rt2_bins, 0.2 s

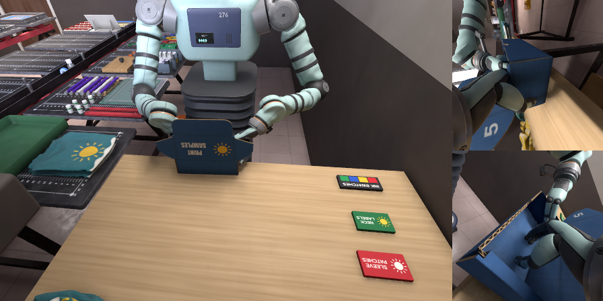R 437 -6 15, 14 2 -99, -6 100 1, 38, tips 12 17 104, 17 69 105, 4 67 105. L 446 118 35, 72 -1 -70, -2 100 -3, 3, tips 13 -33 103, 15 -49 104, 2 -49 104. Base. Camera 1010 164 562, -76 -11 -64, -12 99 -3

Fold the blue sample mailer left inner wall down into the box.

0 128 128 129 123 128 127 117 128 125 129 128 130 129 128 129 128 128 128 128 128 128 128 254 128 128 128 128 128 128 128 128 128 128 128 128
